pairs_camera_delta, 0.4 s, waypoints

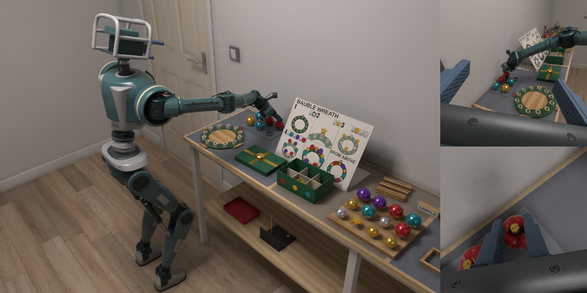R 322 -154 2149, 71 49 50, 23 51 -83, 26. L -343 -521 2129, 92 22 -32, -37 75 -55, 110. Base. Camera 1915, -6 -85 -53

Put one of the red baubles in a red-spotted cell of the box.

R: rotation rx=+0.0 ry=+0.0 rz=-0.1 grip=-5 | L: position x=+0 y=+0 z=+0 | base forward=+0 left=+0 turn_left=+0.0
